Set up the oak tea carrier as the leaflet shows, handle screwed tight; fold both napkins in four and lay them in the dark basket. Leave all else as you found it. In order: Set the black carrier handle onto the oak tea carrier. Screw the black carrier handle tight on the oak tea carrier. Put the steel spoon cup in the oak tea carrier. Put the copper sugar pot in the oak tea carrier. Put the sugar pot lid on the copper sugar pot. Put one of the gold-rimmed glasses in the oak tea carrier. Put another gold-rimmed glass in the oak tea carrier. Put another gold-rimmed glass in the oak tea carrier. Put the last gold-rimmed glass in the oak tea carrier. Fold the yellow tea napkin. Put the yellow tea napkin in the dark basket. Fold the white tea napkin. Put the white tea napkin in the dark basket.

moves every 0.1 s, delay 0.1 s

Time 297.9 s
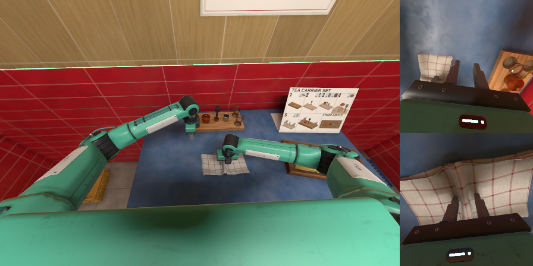C553 R537690335500600500600500505030e619611301 L488655361500600499496501600030e408608314

R499501498500500500490
R499501498500500500490
R500501499500500500490
R500501499500500500493
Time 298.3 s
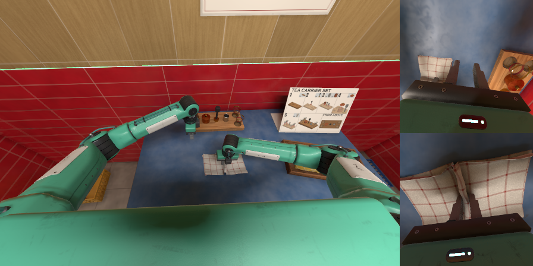C553 R537689335500600500600500505012e619611301 L488655361500600499496501600030e408608314

R500501498500500500494
R500501498500500500495
hold
R500496498
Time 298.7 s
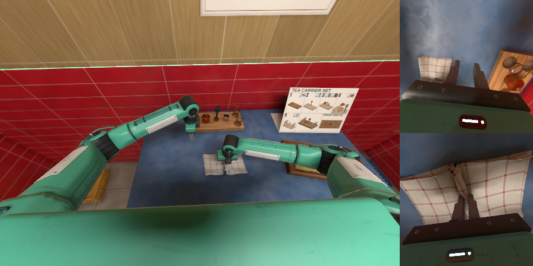C553 R537689335500600500600500505009e620611301 L488655361500600499496501600030e408608314

R500486498
R500472499
R499459500
R499451499
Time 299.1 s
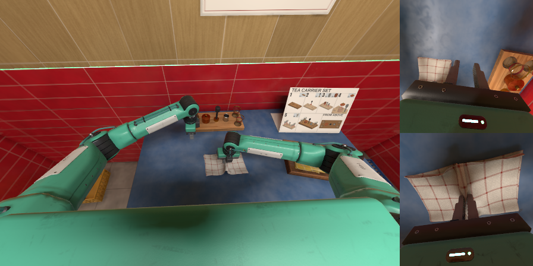C553 R537679335500600500600500505006e622607302 L488655361500600499496501600030e408608314

R499447499
R500446499
R501446499e504477511
R508449498
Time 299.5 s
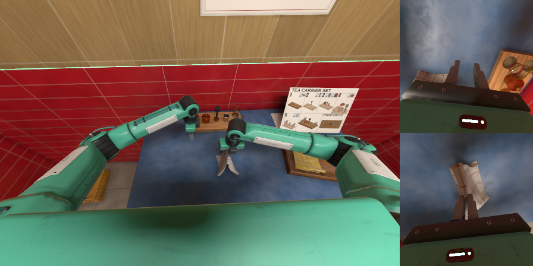C553 R537656335500600500600500505006e625598305 L488655361500600499496501600030e408608314

R520454496
R533464493
R543476492
R548484491
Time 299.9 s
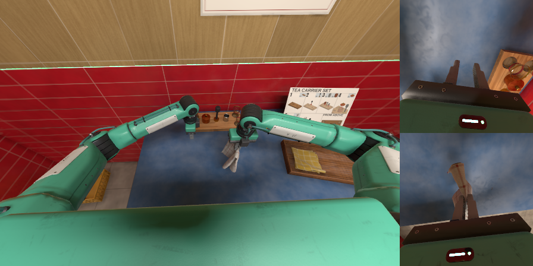C553 R550641333500600500600500505006e636588299 L488655361500600499496501600030e408608314

R547488491
R540490493
R528493495
R516495497
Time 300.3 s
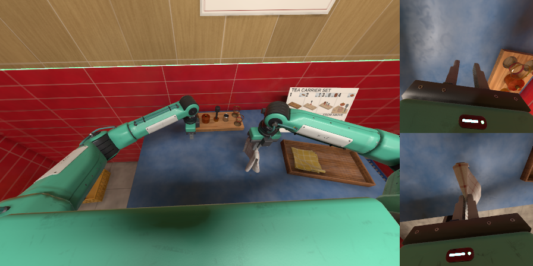C553 R567636331500600500600500505006e647580285 L488655361500600499496501600030e407608314

hold
R500499499
hold
hold
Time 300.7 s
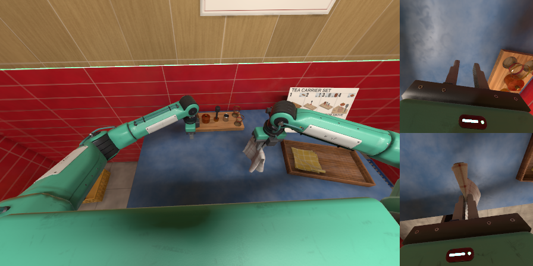C553 R569636330500600500600500505006e649580283 L488655361500600499496501600030e408608314

R499499498
hold
R498499498
R498499498
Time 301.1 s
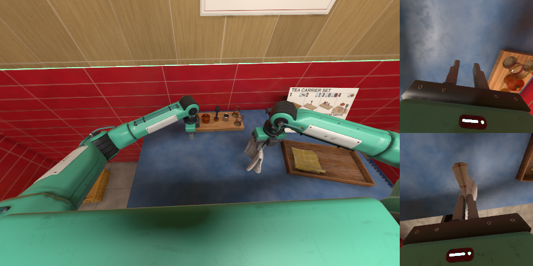C553 R569636330500600500600500505006e649580283 L488655361500600499496501600030e408608314

hold
hold
hold
B501497500
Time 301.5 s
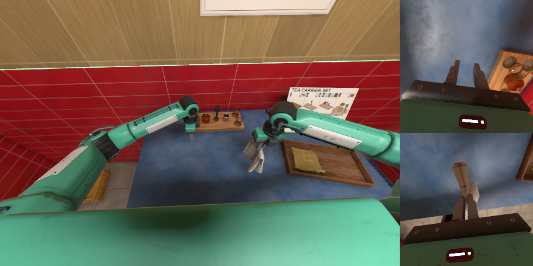C553 R569636330500600500600500505006e649580283 L488655361500600499496501600030e408608314

B504488500
B509475500
B514463500
B518453500
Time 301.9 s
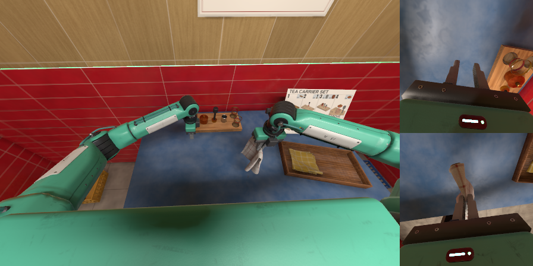C553 R570636331501600500600499505006e651580285 L489655362501600500496500600030e410608315

B520446500
B521443500
B520446499
B518452499
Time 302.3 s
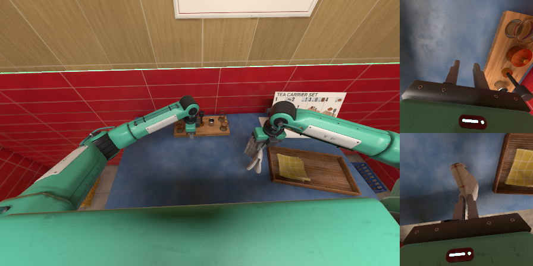C553 R568636330500600500600500505006e648580283 L488655361500600499496501600030e407608314

L496499498 B514460500
B510472500
B505486500
hold
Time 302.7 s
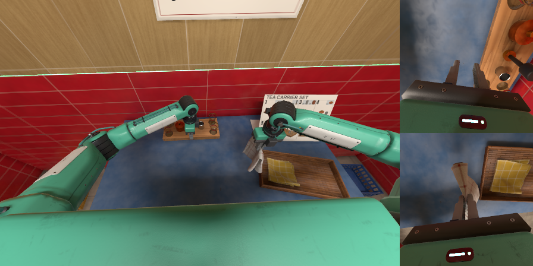C553 R568636330500600500600500505006e646580283 L487655361500600499496501600030e405608313

hold
hold
hold
hold
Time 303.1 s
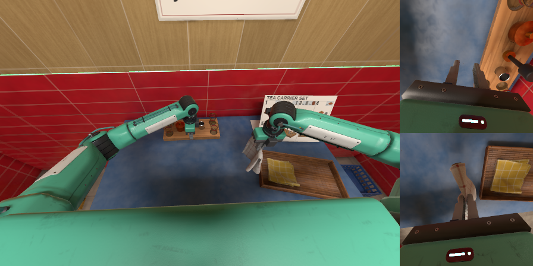C553 R569636330500600500600500505006e649580284 L488655361501600499496501600030e408608314

hold
hold
hold
hold
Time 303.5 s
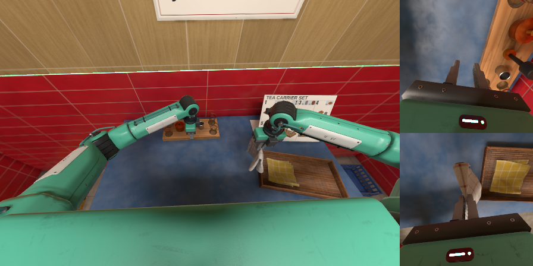C553 R569636330500600500600500505006e649580283 L488655361500600499496501600030e407608314

hold
hold
hold
hold
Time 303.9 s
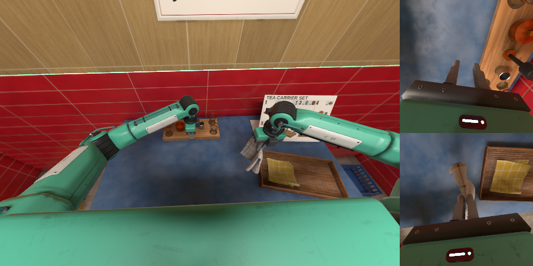C553 R569636330500600500600500505006e648580283 L488655361500600499496501600030e408608314

hold
hold
hold
hold
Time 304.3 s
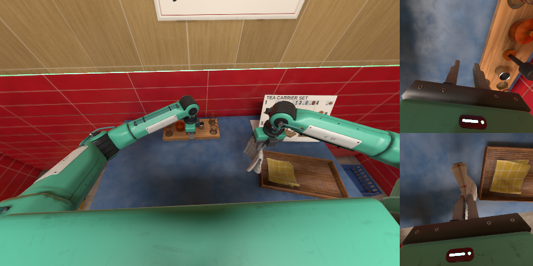C553 R569636330500600500600500505006e649580283 L488655361500600499496501600030e408608314

hold
hold
hold
hold
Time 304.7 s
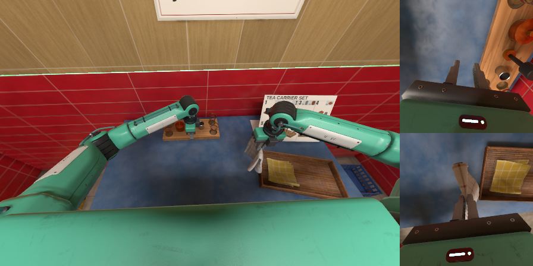C553 R569636330500600500600500505006e649580283 L488655361500600499496501600030e408608314

hold
hold
R508500497500501500500
R518500496500502500500
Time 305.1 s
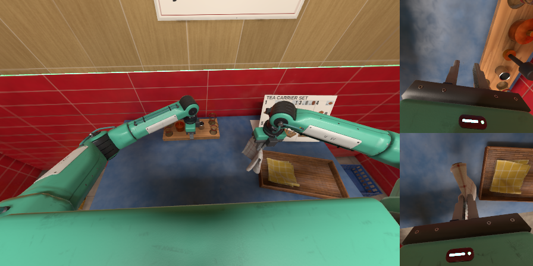C553 R570636330500600500600500504006e650579282 L488655361500600499496501600030e408608314

R530501494500503500500
R539501492500504500500
R546502491500505500500
R547502491500505500500
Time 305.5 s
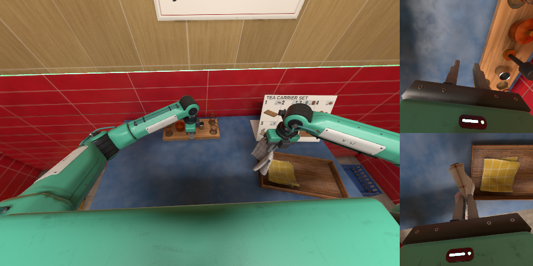C553 R586637327500600500600500499006e656572268 L488655361500600499496501600030e408608314

R548502491500505500500
R548502491501506500500
R548502491501506499500
R549503491500505499500
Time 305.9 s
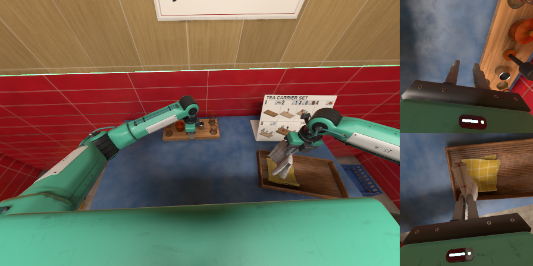C553 R607639324500600500600500490006e661561252 L488655361500600499496501600030e407608314

R547506491500503501500
R545511491500502503500
R534525493501501506500
R524538495502501509500
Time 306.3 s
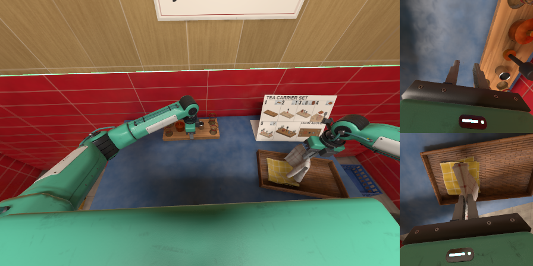C553 R626645321495600500599505487006e662554242 L488655361500600499496501600030e407608315

R520542496502501511500
R522538496502501512500
R526527495502501511500
R528517494502501509500
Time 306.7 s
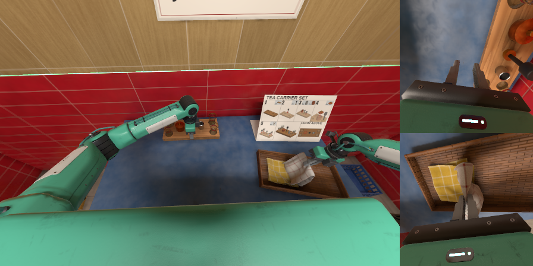C553 R636661319478597503596522486006e662555242 L488655361500600499496501600030e407608314

R528513493502501508500
R527513494502501508500
R526514494502500508500
R526515495502500508500
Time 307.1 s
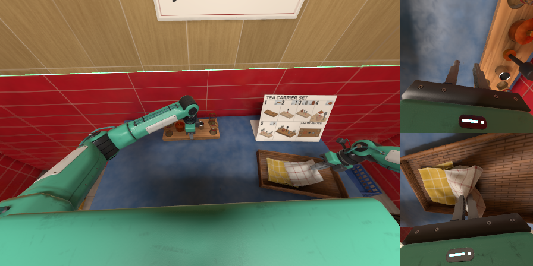C553 R648668317466594505593535486006e662556243 L488655361500600499496501600030e407608314

R525516495501501508500
R526515495501501508500
R525515494502500507500
R525515494502500507500
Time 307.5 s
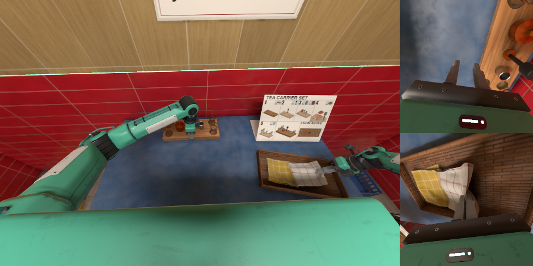C553 R659675315455589507588546486003e661562247 L488655361500600499496501600030e407608314

R525516494501500507500
R525516494501501506500
R521513495501501505500e495522518
R515509496501500504500
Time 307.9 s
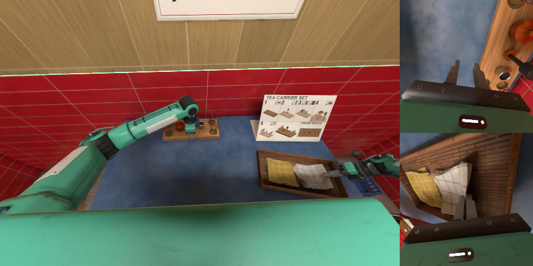C553 R670682313446584509582555486003e659571254 L488655361500600499496501600030e407608314

R508503498
hold
hold
R499499499
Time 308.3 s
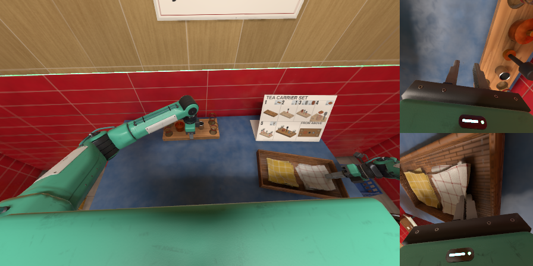C553 R672683313444583510581556486003e659573256 L488655361500600499496501600030e407608314

hold
R499499500500500500531 L499499498
L496497490
L491494480
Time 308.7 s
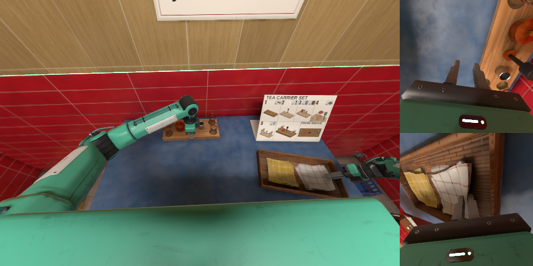C553 R672683313444583509581556486030e659573256 L487655360500600499496501600030e406608314

L485491467
L481488458
L481488454
L482488456
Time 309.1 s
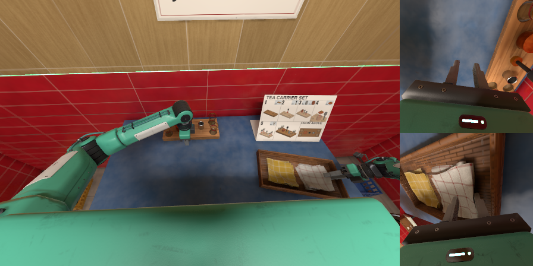C553 R672683313444583510581556486034e659573256 L481650344501600500496500600030e396610308

R503498498 L486491465
R506496498 L490494476e487494496
R509493498 L495497487e492492501
R510489498 L497498496
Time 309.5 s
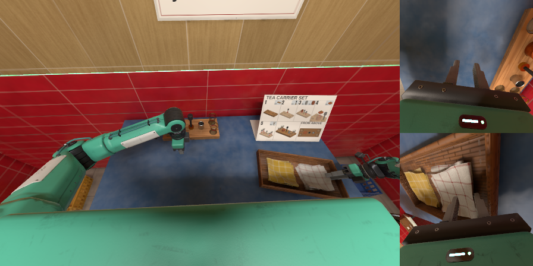C553 R675682313444582510581557486034e659574256 L476648334500600500496500600030e389609305

R509479497
R506470497500500499500 L499499499
R504465497499500493500
R502465498497500486500
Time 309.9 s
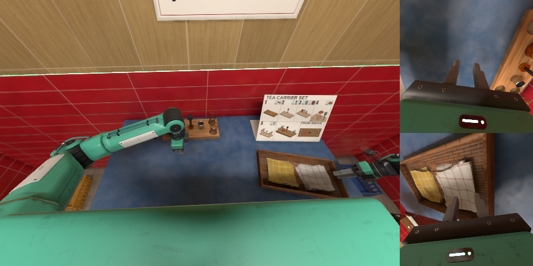C553 R678671312448585509584553486034e660566251 L476648333500600499496501600030e388608305

R502466499497500483500
R503469498497500483500
R504471498497500483500
R504472499497500483500
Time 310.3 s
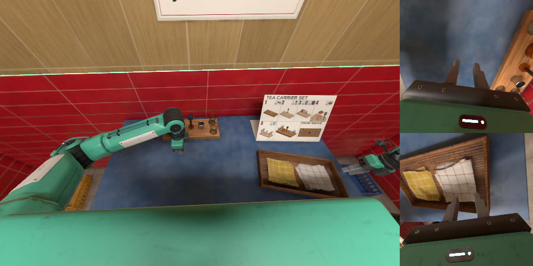C553 R680658312471596505594529484034e662553240 L476648334500600499496501600030e389608305

R503470499497500482500
R503469498497500483500
R503473498498500486500
R502479498499500490500
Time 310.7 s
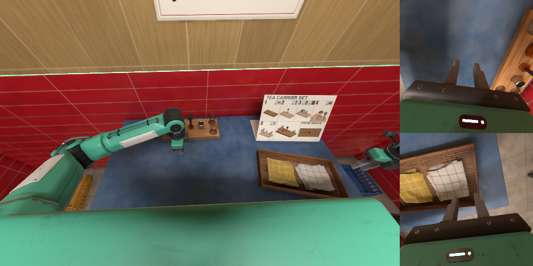C553 R682646312495600501598505483034e661545233 L476648334500600499496501600030e389608305

R501487499499500495500
hold
hold
hold
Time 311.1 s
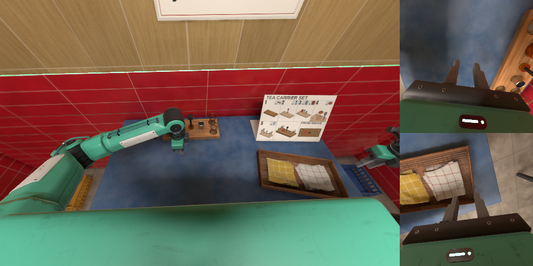C553 R682643312500600500599500483034e661544232 L476648334500600499496501600030e389608305

hold
hold
hold
hold
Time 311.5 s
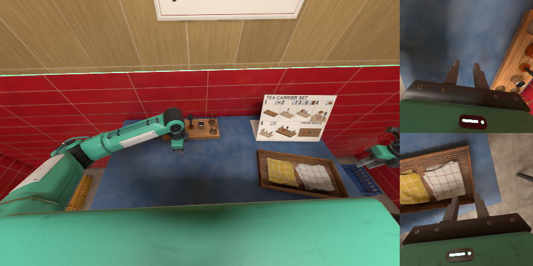C553 R682643312500600500599500483034e661544232 L476648334500600499496501600030e389608305

hold
hold
hold
hold
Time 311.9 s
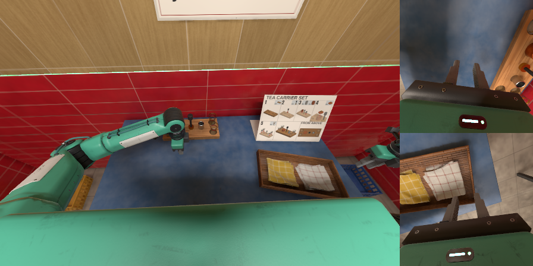C553 R682643312500600500599500483034e661544232 L476648334500600499496501600030e389608305

done
